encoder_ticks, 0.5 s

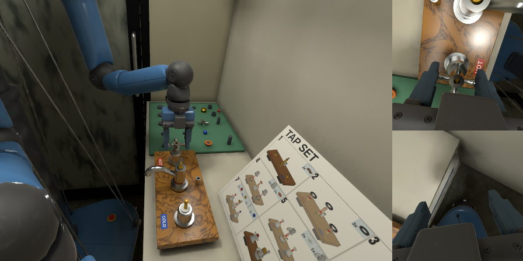R joints 43 -5 121 0 -102 0, 344 -463 132, 18 -16 -97, -68 -73 0, 94. L joints -30 7 105 7 -107 -47, 427 -12 117, 3 -15 -99, -98 -19 0, 57. Torso joints 792. Base. Camera 433 -507 511, 8 83 -56, 99 -2 11
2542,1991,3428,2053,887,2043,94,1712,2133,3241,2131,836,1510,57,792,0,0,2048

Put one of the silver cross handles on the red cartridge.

2542,1991,3429,2053,887,2043,94,1713,2127,3220,2130,862,1507,70,792,0,0,2048
